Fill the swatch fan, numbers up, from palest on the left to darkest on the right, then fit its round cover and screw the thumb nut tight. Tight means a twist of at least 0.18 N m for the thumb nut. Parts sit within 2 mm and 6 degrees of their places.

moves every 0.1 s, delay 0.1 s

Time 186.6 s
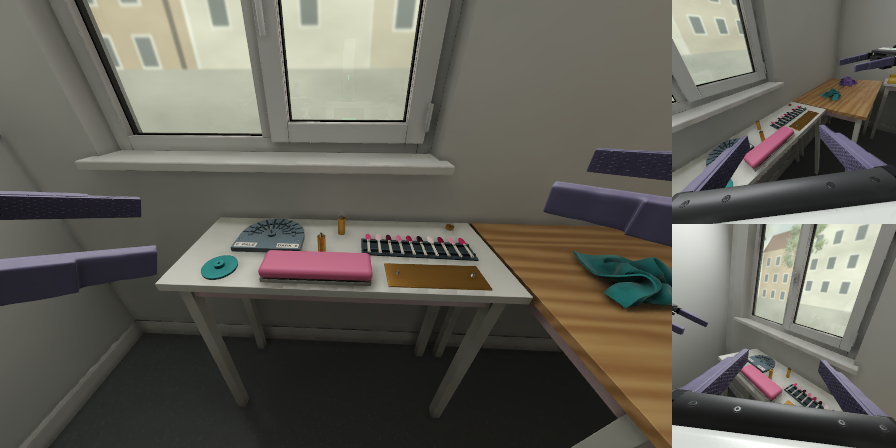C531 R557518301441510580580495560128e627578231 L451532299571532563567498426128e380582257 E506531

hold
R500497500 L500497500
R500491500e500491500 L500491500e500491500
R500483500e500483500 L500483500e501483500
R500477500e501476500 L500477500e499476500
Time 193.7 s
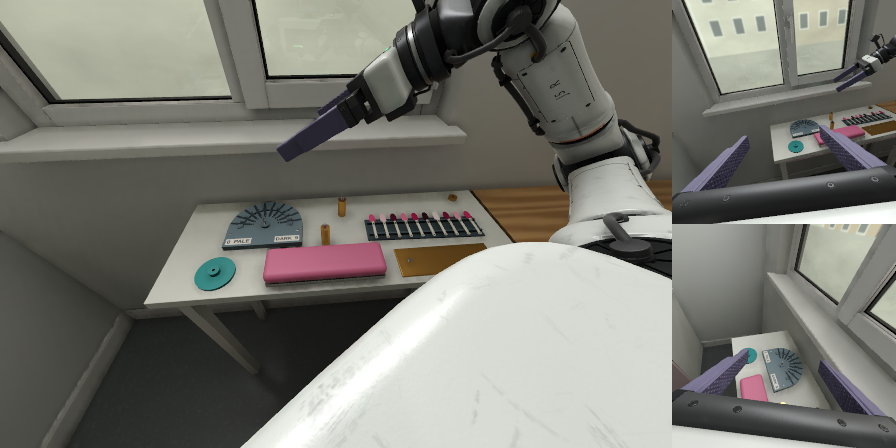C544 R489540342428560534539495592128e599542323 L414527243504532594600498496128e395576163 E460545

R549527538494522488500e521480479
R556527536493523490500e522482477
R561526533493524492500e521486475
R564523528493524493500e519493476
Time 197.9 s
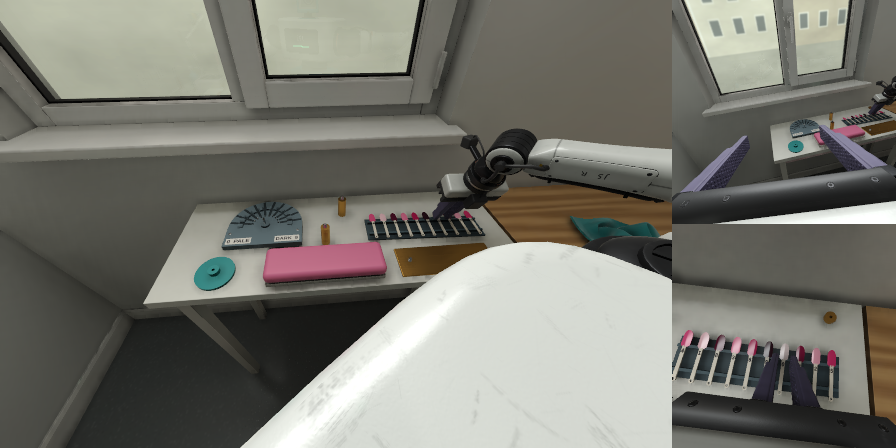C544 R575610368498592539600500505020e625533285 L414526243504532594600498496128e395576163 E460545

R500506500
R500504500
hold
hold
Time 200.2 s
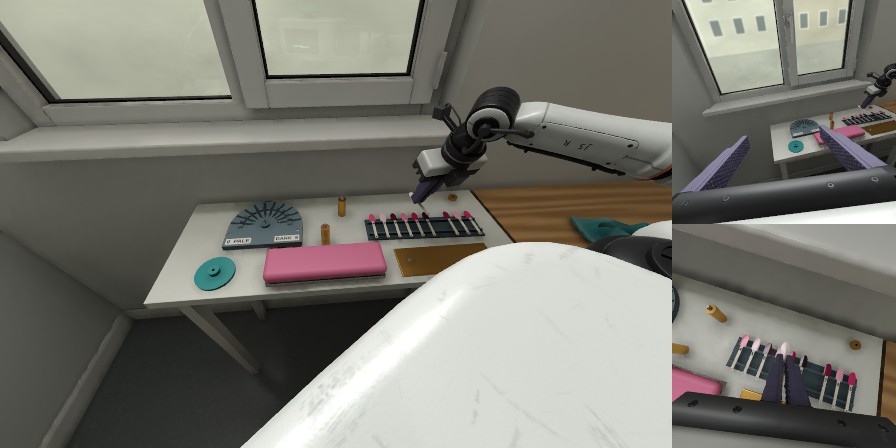C544 R551593366489592538596500529006e621535296 L414526243504533594600498496128e395576163 E460545

R446500497500484501500
R446500497500484501500
R446500497500484500500
R446500497500484500500
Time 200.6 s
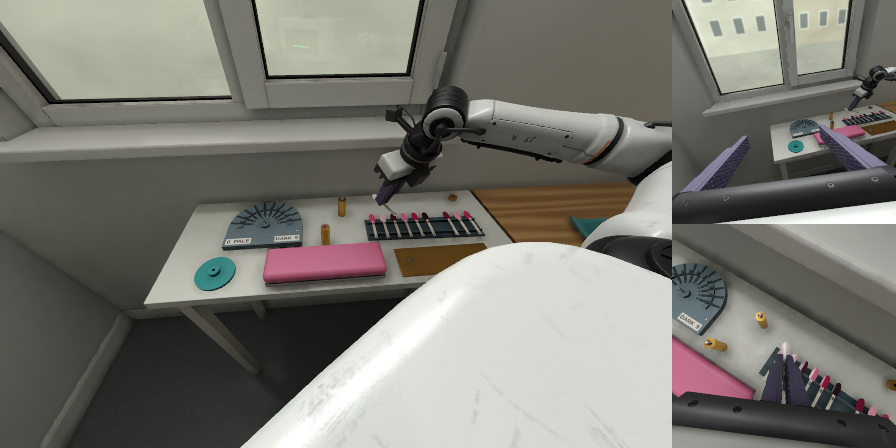C544 R527594365480592534586500551006e611536312 L414527243504532594600498496128e395576163 E460545

R446500497500484501500
R447500496500484501500
R447500496500484501500
R447500496500484501500e462500525
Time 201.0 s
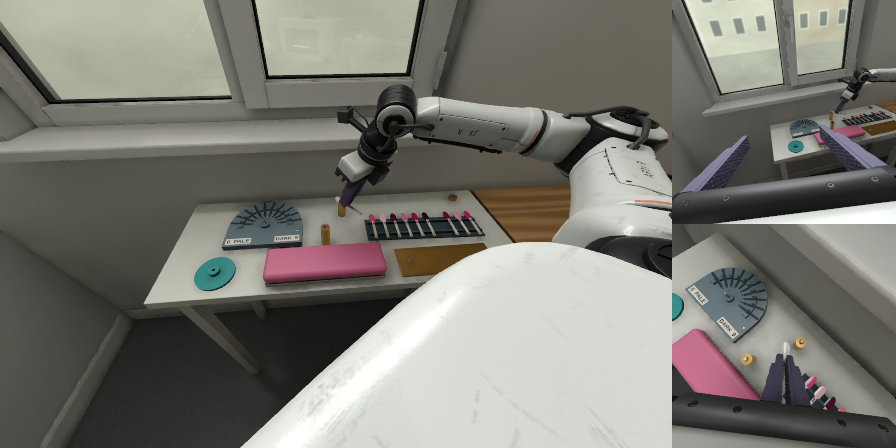C544 R503594363473592527571500571006e596538326 L414527243504533594600498496128e395576163 E460545

R447499497500485500500
R447499497501485500500
R447500496501484501500
R447500496500484501500
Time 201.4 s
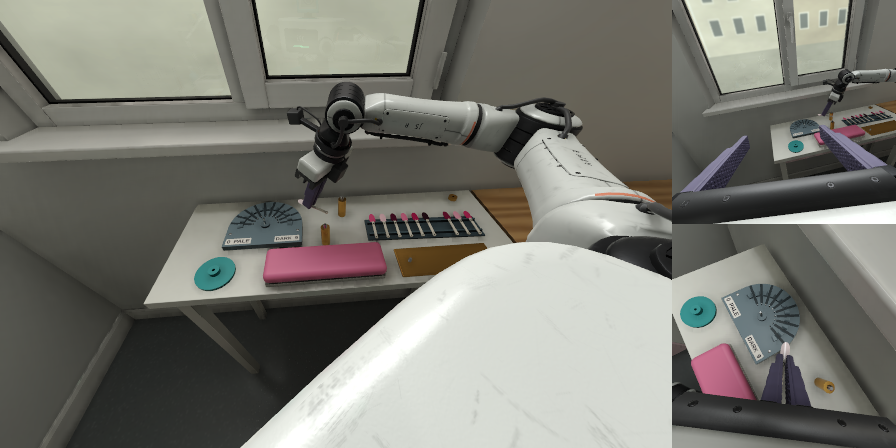C544 R479594361467592520552500586006e578539336 L414527243504533594600498496128e395576163 E460545

R447500496500484501500
R447500496500484501500
R448500496501485501500
R448500496501485501500
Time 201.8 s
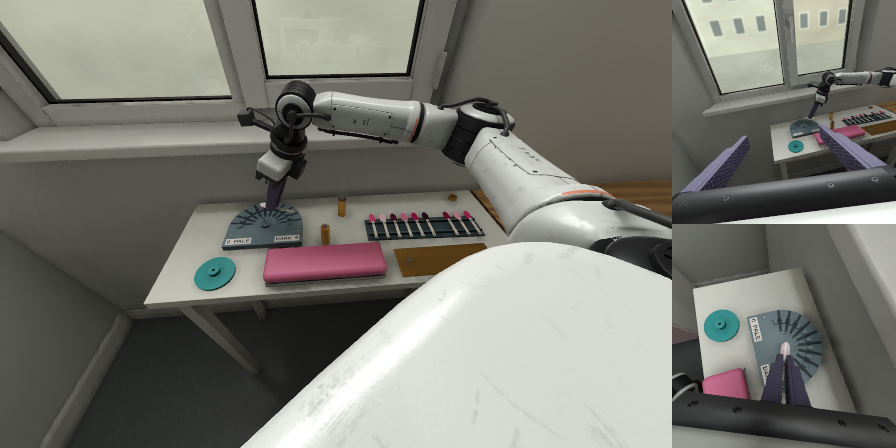C544 R456594359463592511529501596006e558540341 L414527243504533594600498496128e395576163 E460545

R448501497500485500500
R451505499500488500500
R457511501501492501500
R470519505501496501500
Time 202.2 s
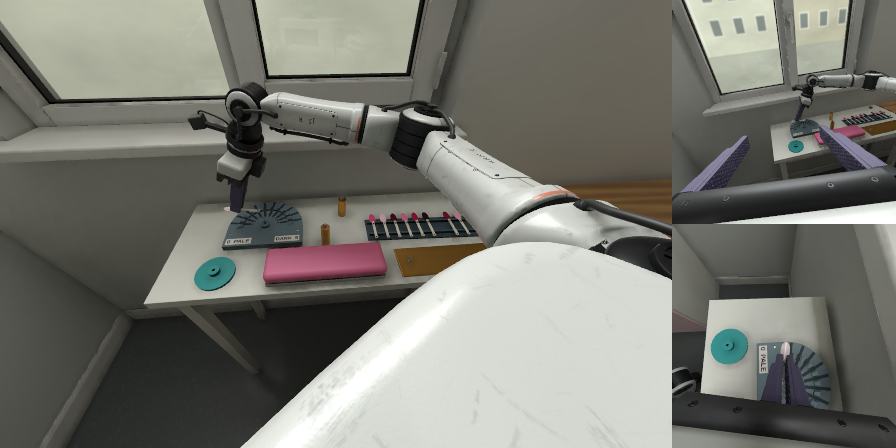C544 R434596358462592503509501600006e535541340 L414527243504533594600498496128e395576163 E460545

R483524508501498501500
R492524509
R498520507
R500513505
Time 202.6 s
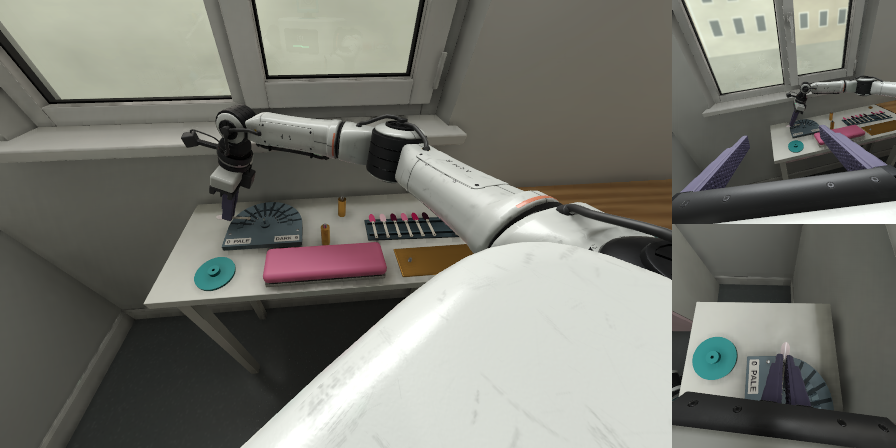C544 R426605361461592502506500600006e525545336 L414527243504533594600498496128e395576163 E460545

R500508503
R500504502
hold
hold
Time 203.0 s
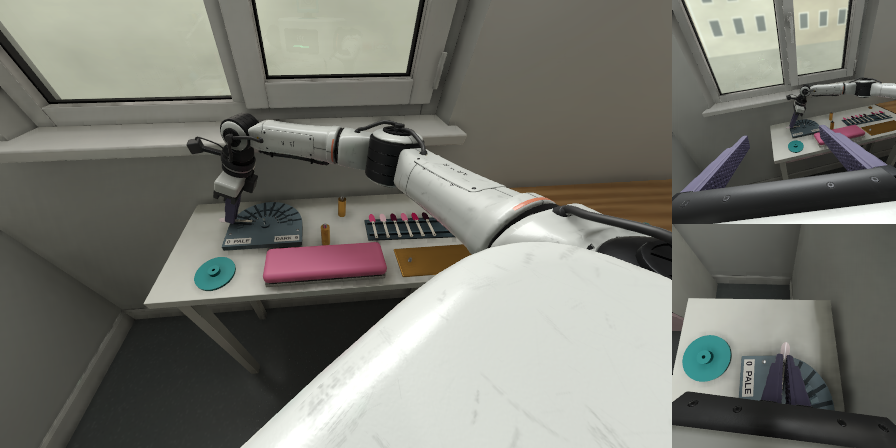C544 R426609362461592502506500600006e524547336 L414527243504532594600498496128e395576163 E460545

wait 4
R501500502
R501501503500499500500
R500503502
R500505500
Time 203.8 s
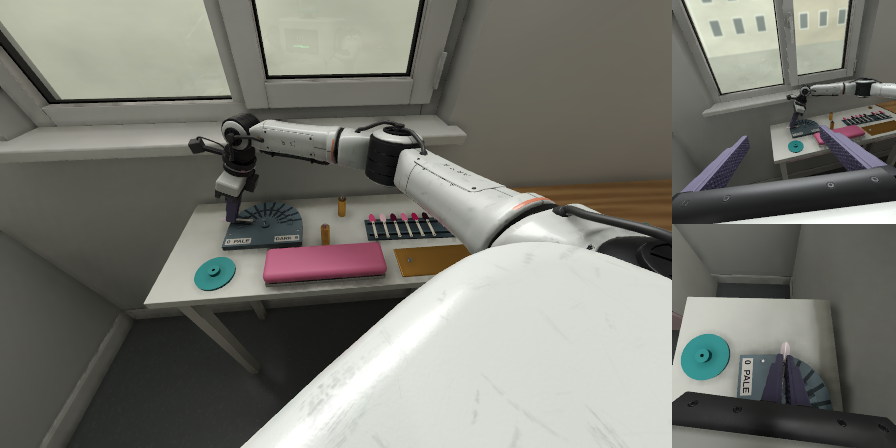C544 R427609363461592502505500600006e524547336 L414527243504532594600498496128e395576163 E460545

R500506500
R500506500
R500504500
R500502500500500500514
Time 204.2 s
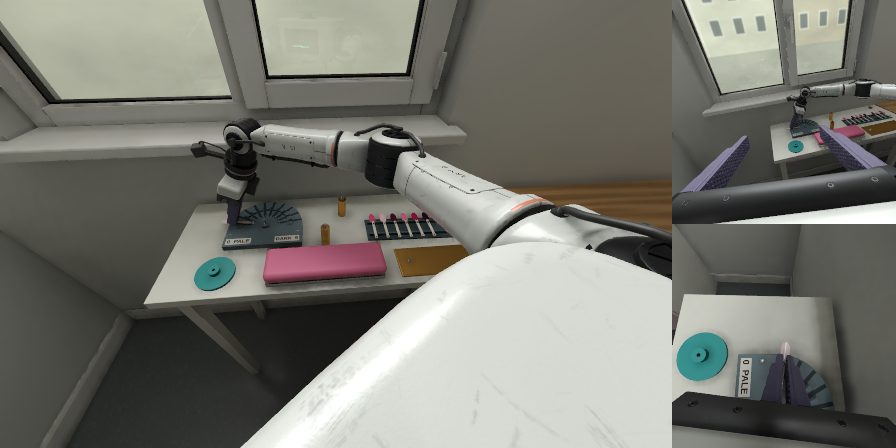C544 R427611363461592502505500600006e524548336 L414527243504532594600498496128e395576163 E460545

R500501500
hold
hold
hold
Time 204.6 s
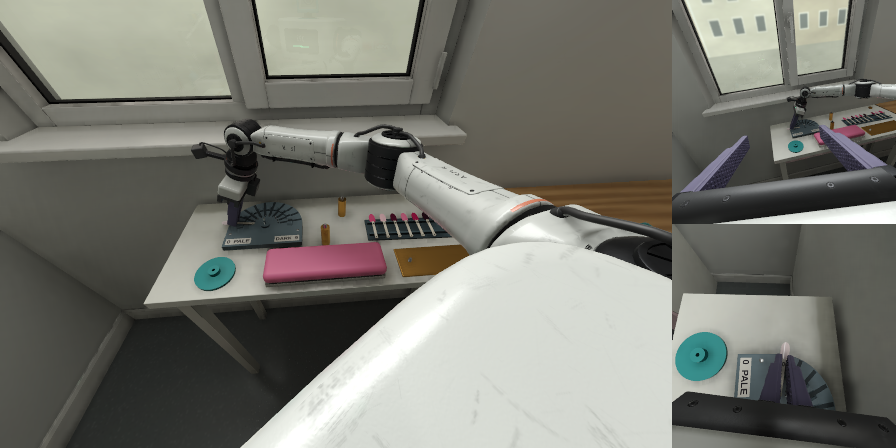C544 R427612363461592502505500600019e524548336 L414527243504532594600498496128e395576163 E460545

hold
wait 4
R500496500
R500491499
R500483496
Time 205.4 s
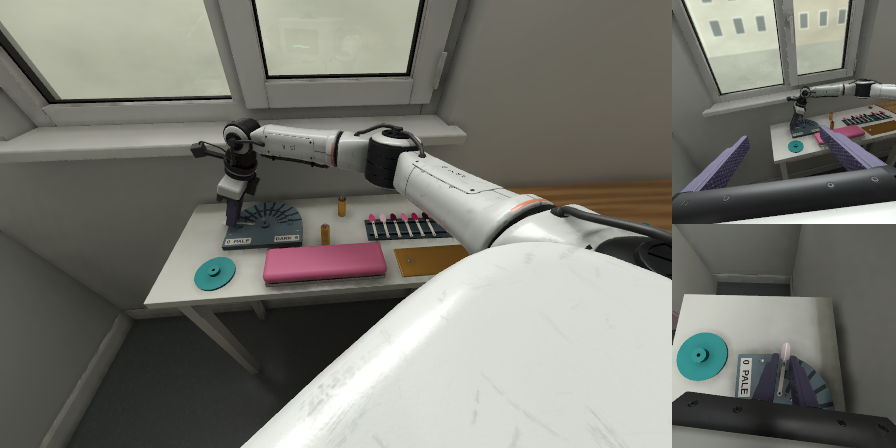C544 R427610363461592502505500600020e524548336 L414527243504532594600498496128e395576163 E460545

R502476493500501500500
R509469492500505500500
R518467492500510500500
R530476495500514501500e535484510
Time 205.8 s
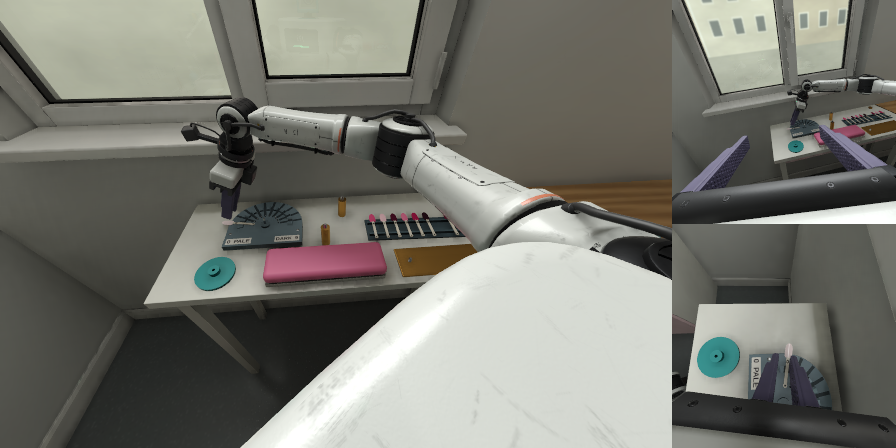C544 R430599360461592505511500599020e527543338 L414527243504532594600498496128e395576163 E460545

R539488499500517501500e542490508
R544495502500518500500
R545498503500518500500
R545501503500518500500
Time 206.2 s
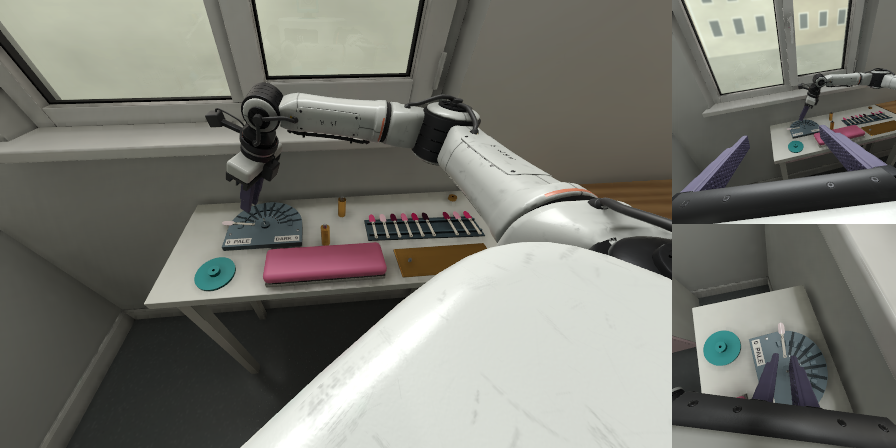C544 R447594360462591516536499593020e544539341 L414527243504532595600498496128e395576163 E460545

R544501503500518500500
R545501503500518500500
R545501504501518501500
R545500504501518501500
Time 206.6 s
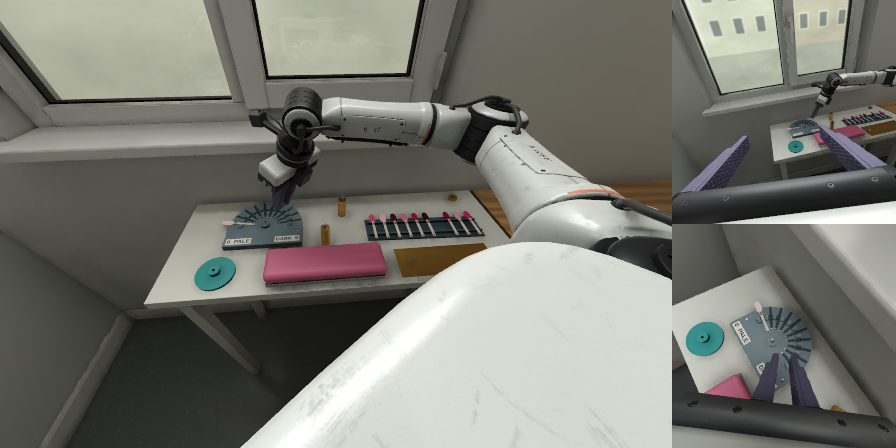C544 R467594361467590527560499580020e562539340 L414527243504532595600498496128e395576163 E460545

R545500503500518500500
R545500503500518500500
R545501503500518500500
R545500503500517500500
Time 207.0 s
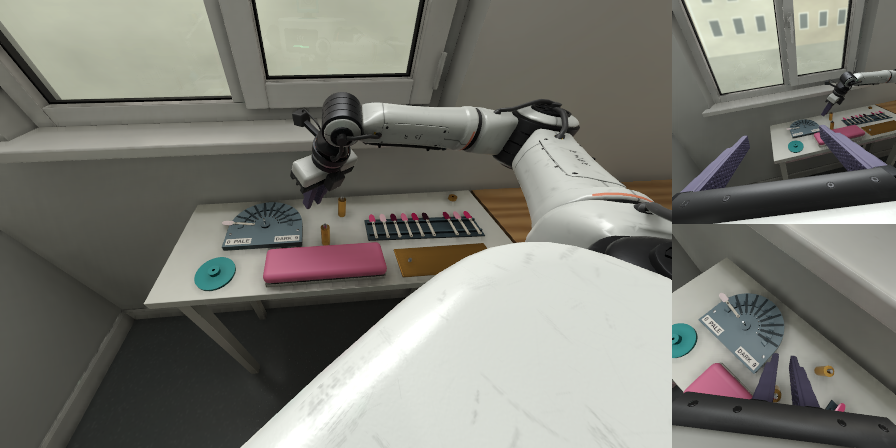C544 R487594363474590536580499560020e577539336 L414527243504532594600498496128e395576163 E460545

R545500502501517500500
R545500502501518500500
R545500502500518500500
R546500503500518500500
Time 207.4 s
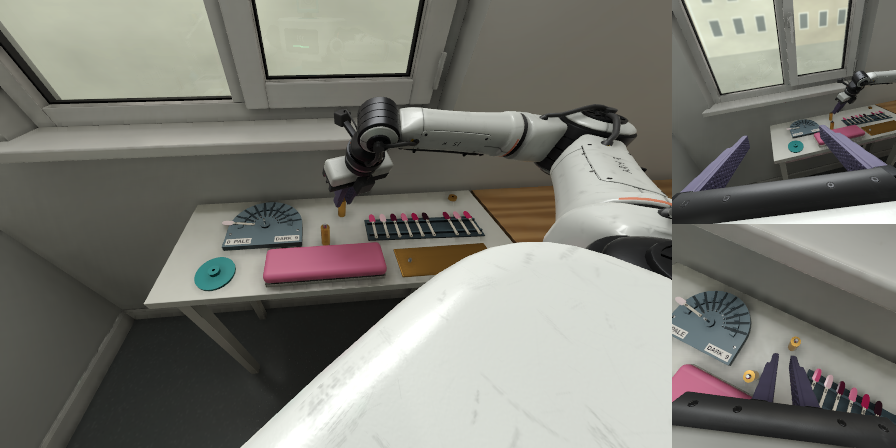C544 R507594364484589543593499537020e591538330 L414527243504532595600498496128e395576163 E460545

R546501502501518500500
R545505502501516500500
R542509502500513500500
R533516501500509500500
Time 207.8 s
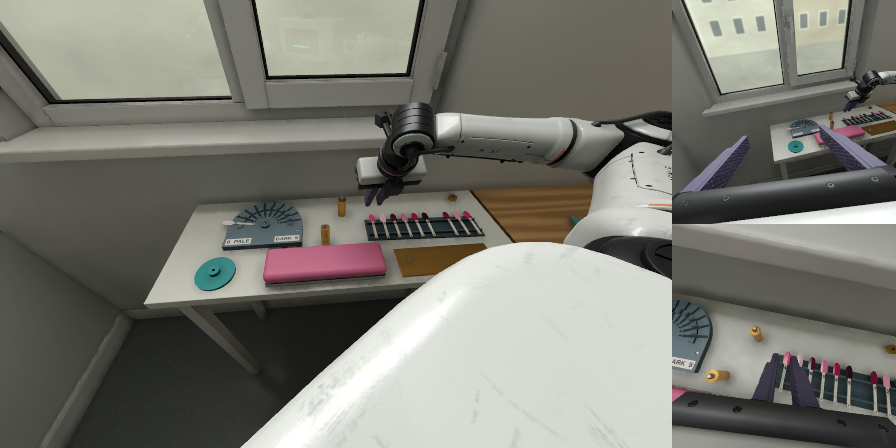C544 R527595365494588547599500512020e603537321 L414527243504532594600498496128e395576163 E460545

R522522500
R510523500500501500500
R503520500
R500514500
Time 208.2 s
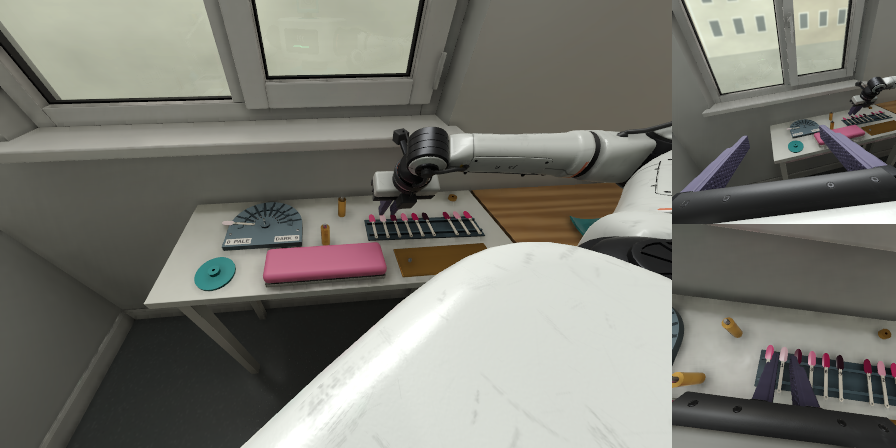C544 R535604365497588547600500506020e609537314 L414527243504532594600498496128e395576163 E460545

R500509500
R500504500
hold
hold
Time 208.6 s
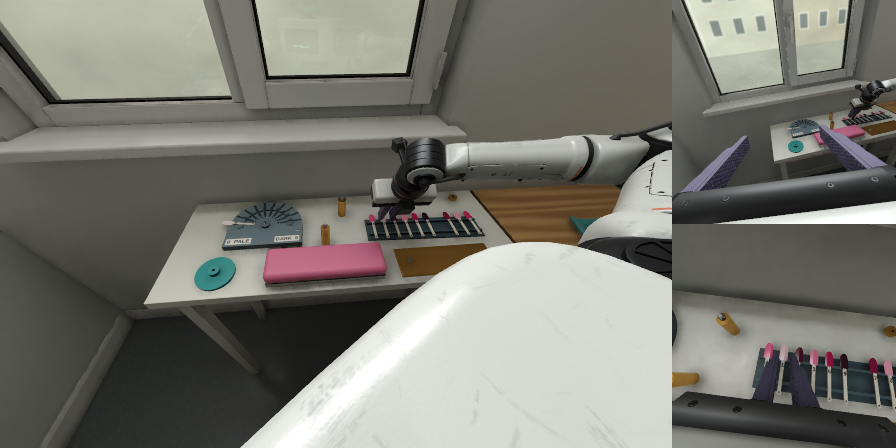C544 R535607365497588547600500506020e609537314 L414527243504532594600498496128e395576163 E460545

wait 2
R500505500
R499510500
R500511500
R500509500
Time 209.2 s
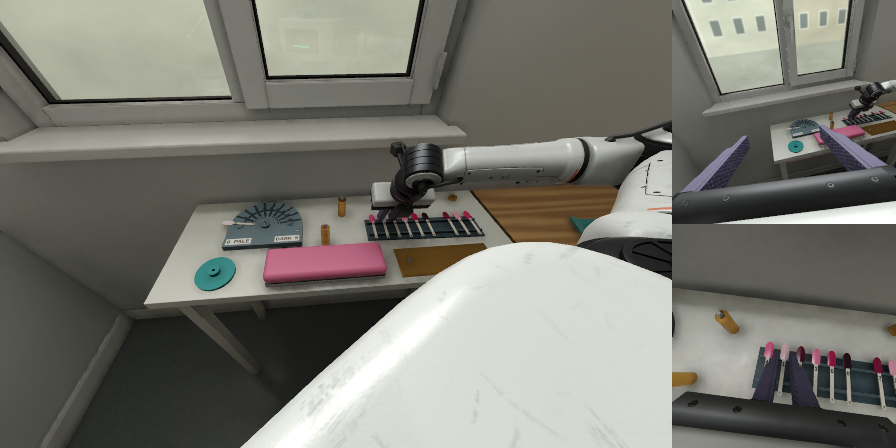C544 R535610365497588547600500506020e608537315 L414527243504532594600498496128e395576163 E460545

R500507500
R500504500
R500502500
hold
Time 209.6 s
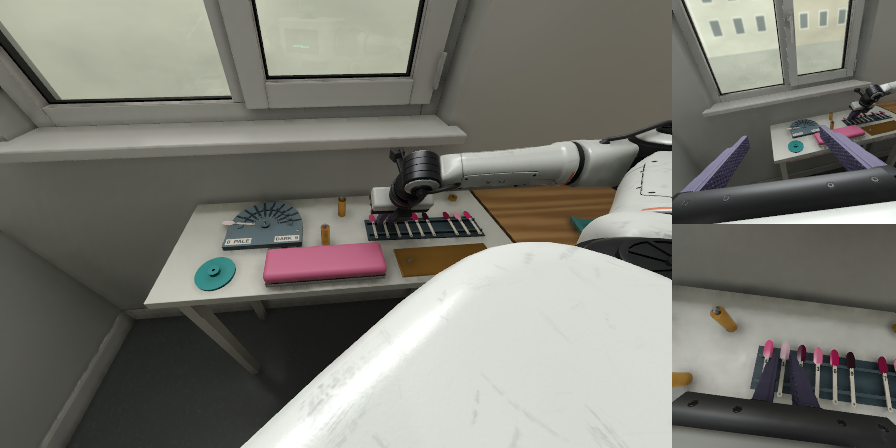C544 R535613365497588547600500506020e608538315 L414527243504532594600498496128e395576163 E460545

hold
R500500500500500500480
hold
hold
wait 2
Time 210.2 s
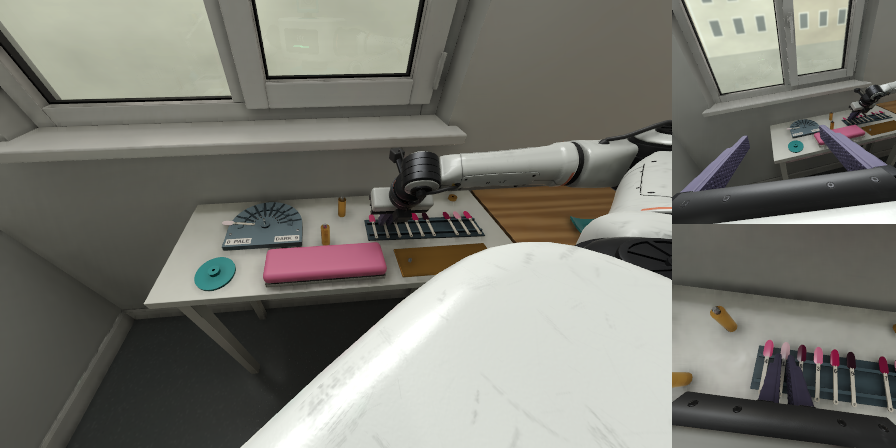C544 R535613365497588547600500506006e608538315 L414527243504532594600498496128e395576163 E460545

hold
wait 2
R500495500
R500490500
R500481500
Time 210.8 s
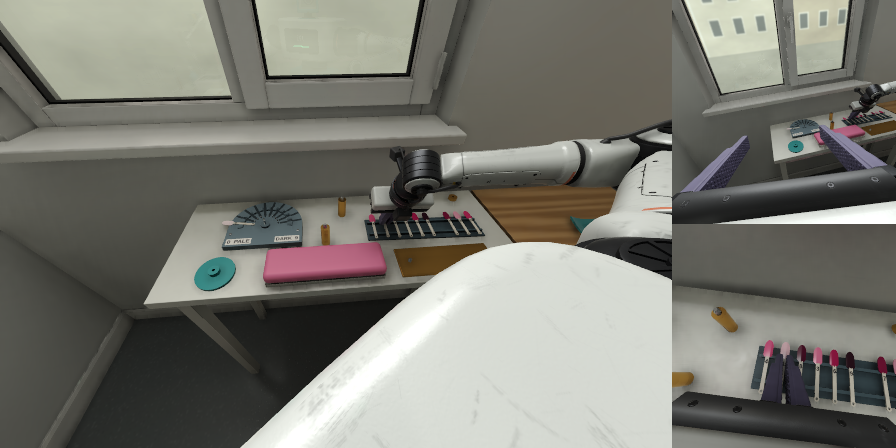C544 R535611365497588547600500506006e608538315 L414527243504532594600498496128e395576163 E460545

R498473500500499500500
R488467501500495500500
R475467501500491500500
R461475501500487499500
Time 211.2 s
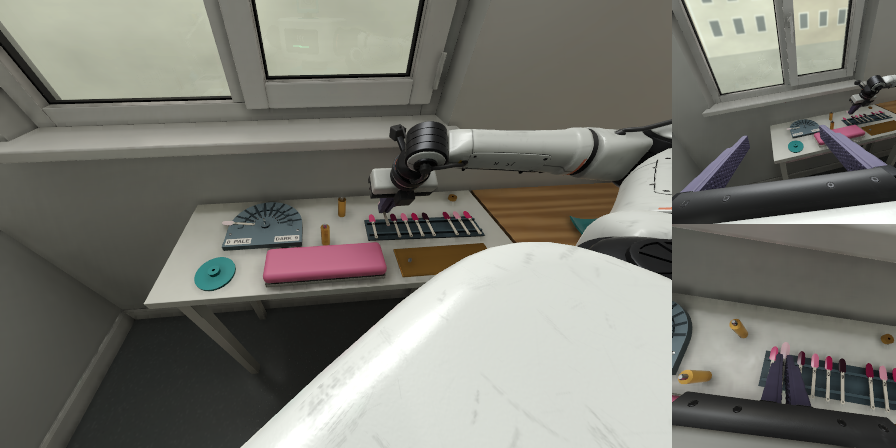C544 R531599365494588547599500511006e608537315 L414527243504532595600498496128e395576163 E460545

R450486501500484499500e470502528 Le500500499
R445495502500483500500e467501528
R444498502500483501500e466501525
R444501500500483501500e465502523
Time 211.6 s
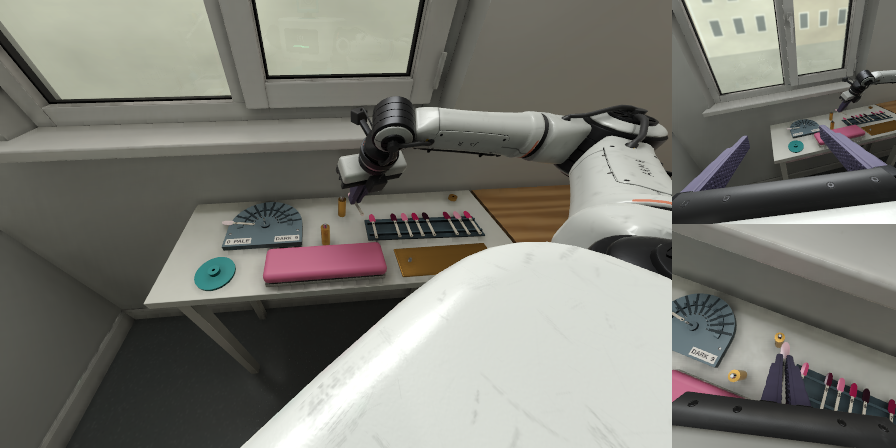C544 R509593366484589544594499535006e596538326 L414527243504533594600498496128e395576162 E460545

R444500500501483501500e464501520
R444499500501482501500
R444500500500482501500
R445501500500483501500
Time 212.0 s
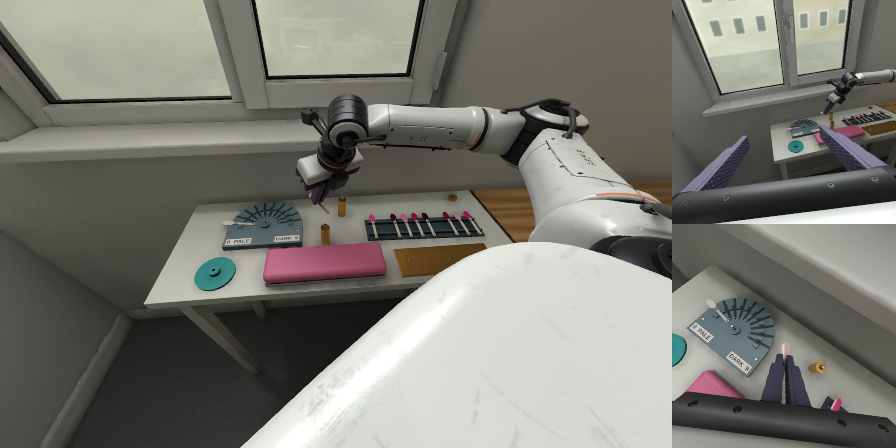C544 R484594365473588538581500558006e580538335 L414527243504533594600498496128e395576162 E460545

R445500500500483501500
R445499500500483500500
R445500500501483500500
R445500500501482501500
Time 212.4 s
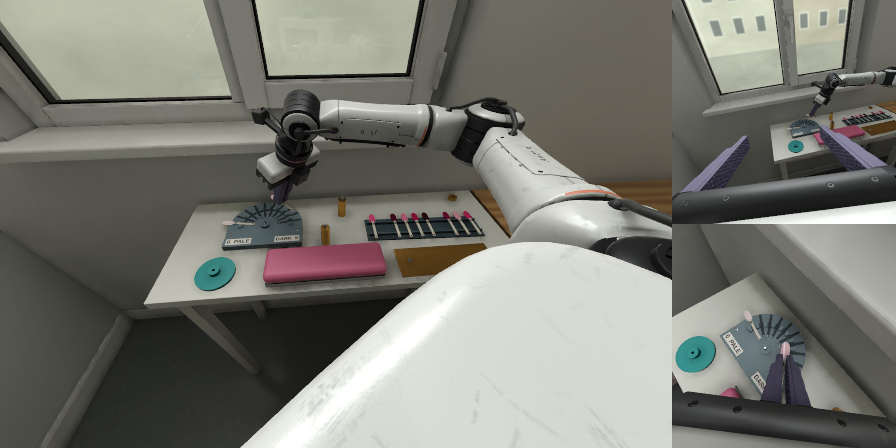C544 R460594365464589529563500577006e561539340 L414527243504533594600498496128e395576162 E460545

R446501500500483501500e459501500
R450505502500485501500e458501498
R455511504501488501500
R467519507501492501500
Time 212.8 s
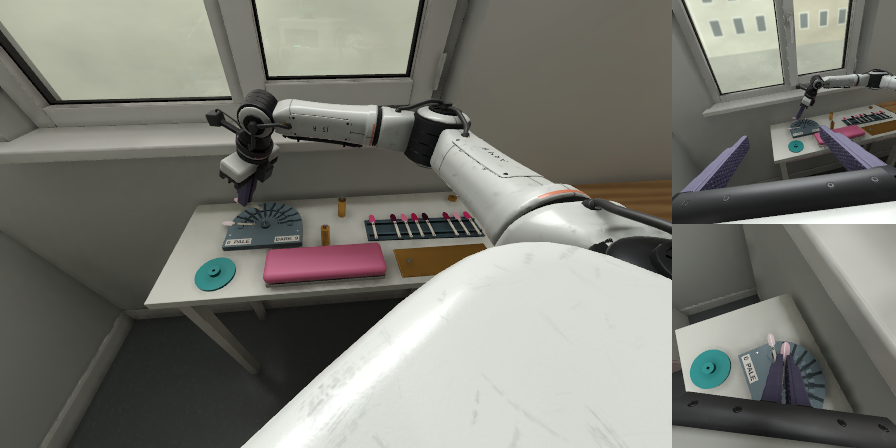C544 R437595366458589520542500591006e541540341 L414527243504533594600498496128e395576163 E460545

R480523509500496501500
R491524509
R498521508
R500514506
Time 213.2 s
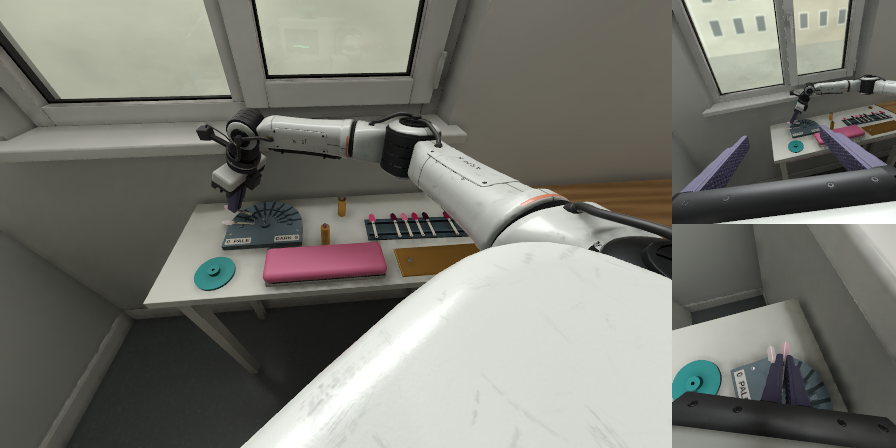C544 R428605369456588517537500593006e531544338 L414526243504533594600498496128e395576162 E460545

R501509503
hold
R500501501
hold
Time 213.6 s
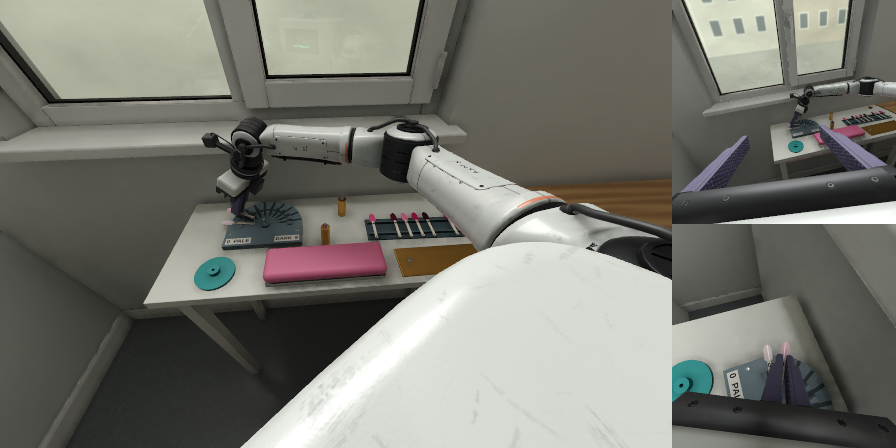C544 R429608370456588517537500593006e530546338 L414526243504532594600498496128e395576162 E460545

hold
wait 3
R501503499
R501506499501500500500
R500508500
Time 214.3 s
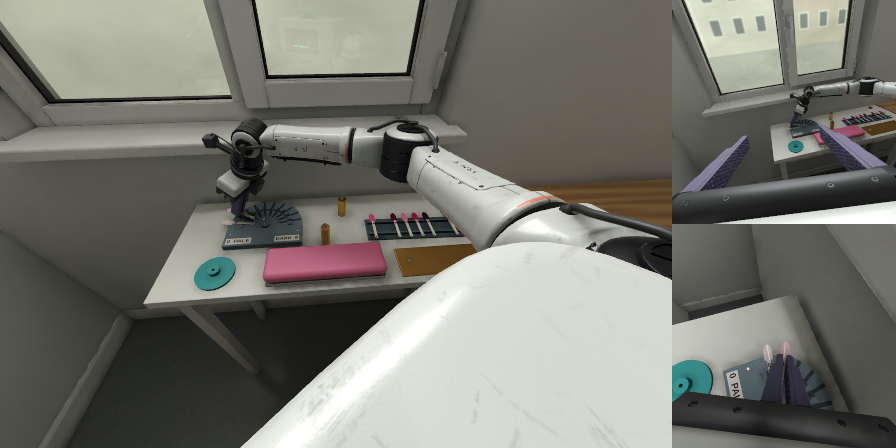C544 R429609370456588518537500593006e530547338 L414526243504532594600498496128e395576162 E460545

R500507500
R500505500
R500503500500500500514
hold
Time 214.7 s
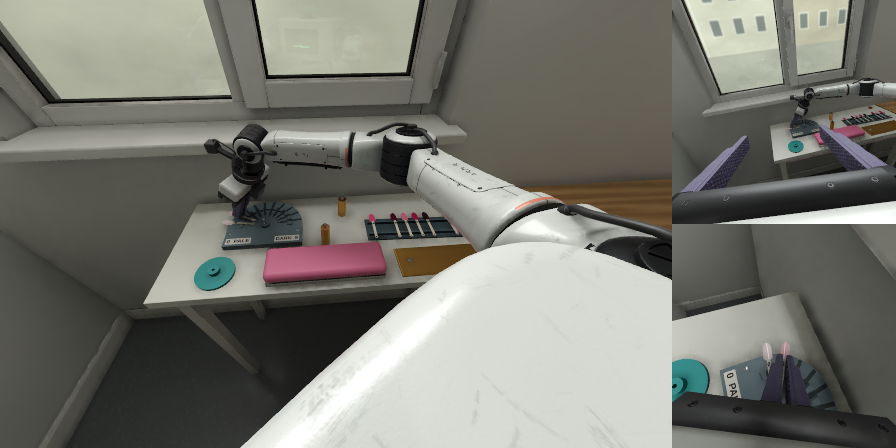C544 R429611370456588518537499593006e531548338 L414526243504532594600498496128e395576162 E460545

R500500500
hold
hold
hold
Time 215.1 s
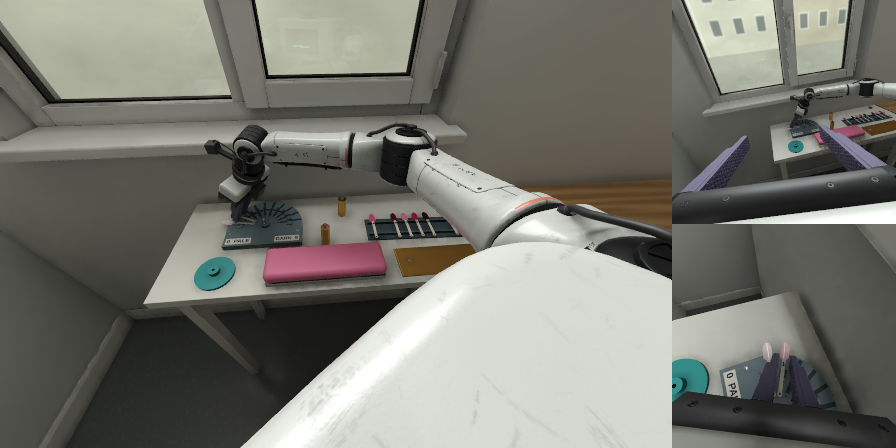C544 R429611370456588518537500593020e531548338 L414526243504532594600498496128e395576162 E460545

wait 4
R500496499
R500491497
R501484493
R503477488
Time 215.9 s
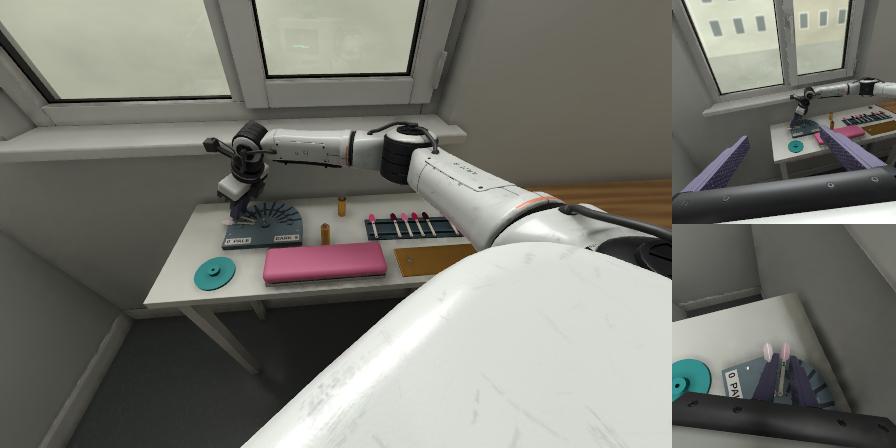C544 R429609369456588518537500593020e531547338 L414526243504532594600498496128e395576162 E460545

R508470483500502500500
R517468482500504499500
R532475487500507499500
R545485494499509500500
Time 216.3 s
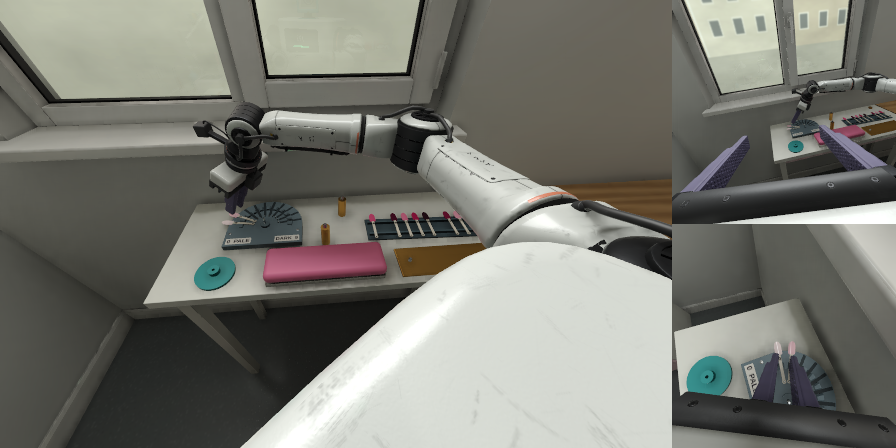C544 R433597363457588520540499592020e536541340 L414526243504532595600498496128e395576162 E460545

R552494499499510500500
R554499501499511500500
R555501503499512499500e546497496
R555501503499512499500e546496493
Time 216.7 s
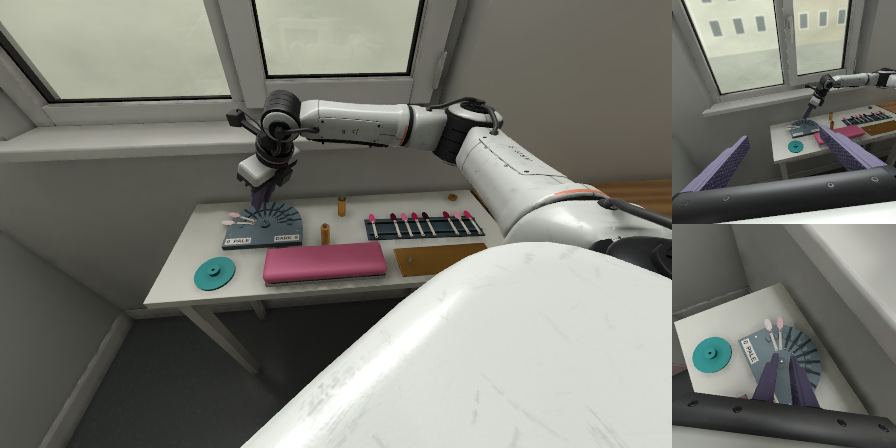C544 R454593362460588526554499584020e556540341 L414526243504532595600498496128e395576162 E460545

R555501503499512499500e546497490
R554502503499511499500e545499487
R554501503499511499500e543498484
R554501503500512499500
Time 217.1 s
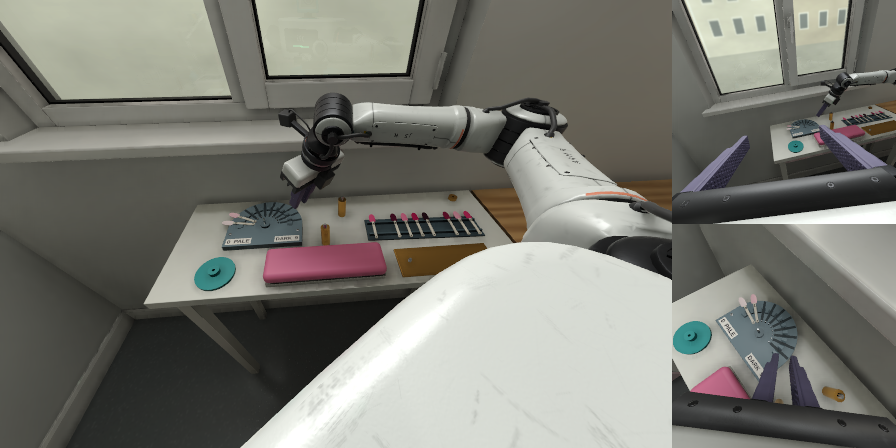C544 R478593363465588532568500574020e576539337 L414527243504532595600498496128e395576163 E460545

R554500503500512499500
R554500503499511500500
R554500503499511500500
R554501503500511499500
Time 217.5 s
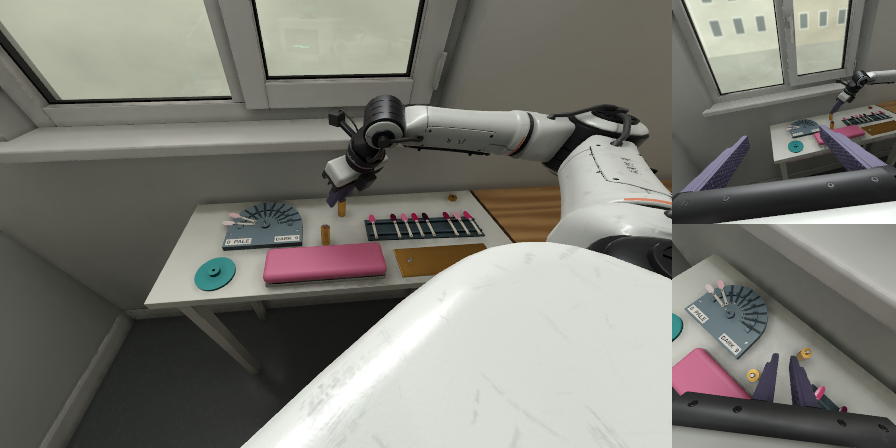C544 R502594364471588538580500560020e596538327 L414527243504532594600498496128e395576163 E460545

R554501503500512499500
R554500503499512500500
R554500502499511500500e528498464
R554500502500511499500e525500463
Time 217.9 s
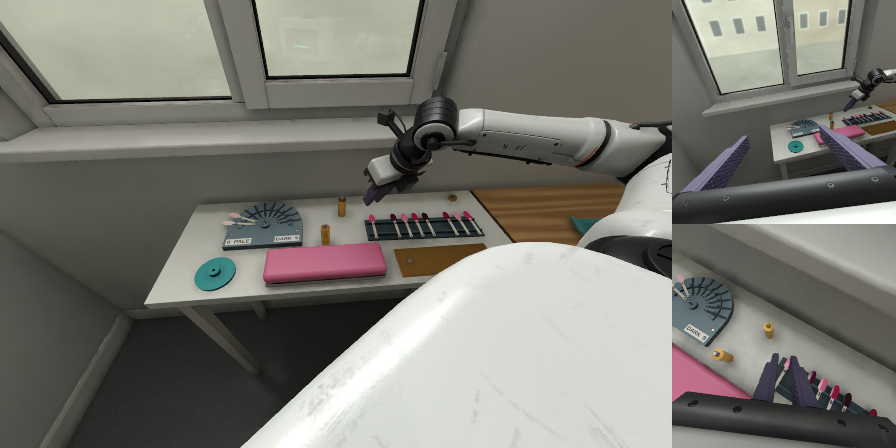C544 R526594366478588542589500545020e611536312 L414527243504532594600498496128e395576163 E460545

R553500502500512499500
R554500503500512500500
R555501503500511499500
R554500502500511499500
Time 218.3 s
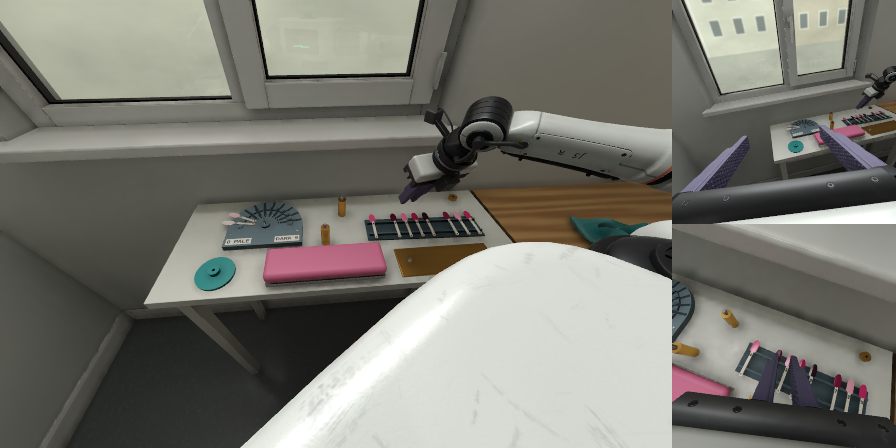C544 R550593367486588545596500529020e622535294 L414527243504532594600498496128e395576162 E460545

R554500502499512500500e510500467
R554501502499511500500e508503469
R551504502500509499500
R545509502500506499500
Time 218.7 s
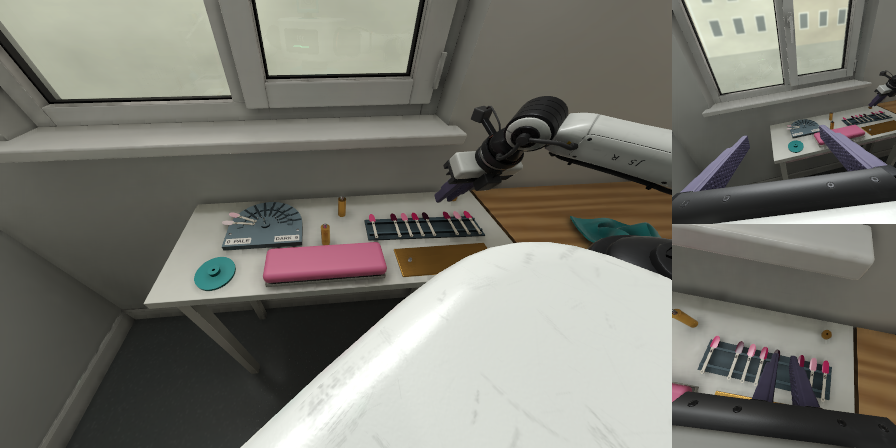C544 R574594368494589546599500512020e626535279 L414527243504532594600498496128e395576162 E460545

R535516501500504500500
R524522501
R512523500e500502497
R503520500500500499500e500505502
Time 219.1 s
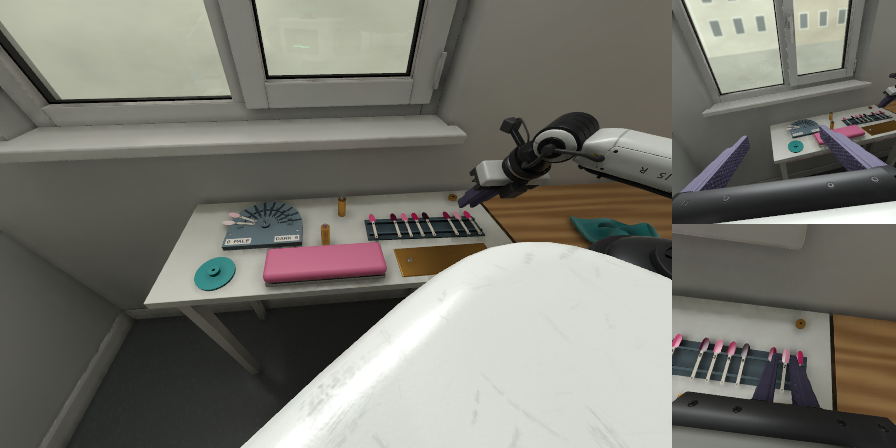C544 R590600369497589546600501506020e627534271 L414527243504532594600498496128e395576162 E460545

R500514500
R499509500
hold
hold
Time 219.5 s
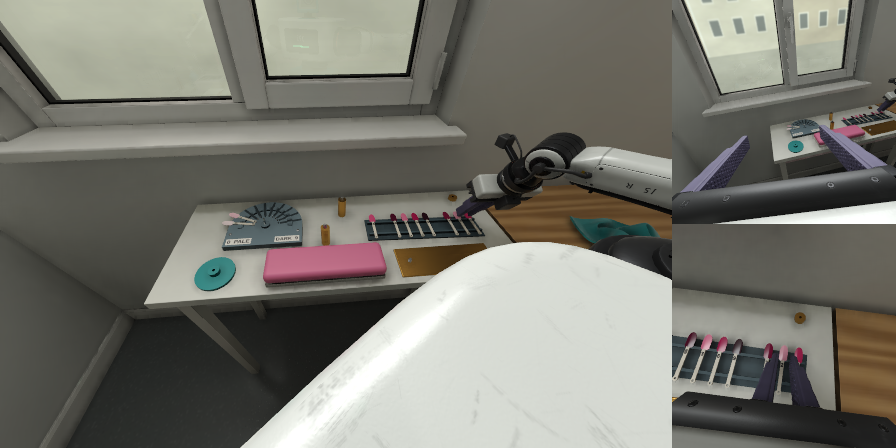C544 R591607368498589546600500506020e627536272 L414527243504532594600498496128e395576163 E460545

R500500500
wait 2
R500505500
R500510499
R500511499
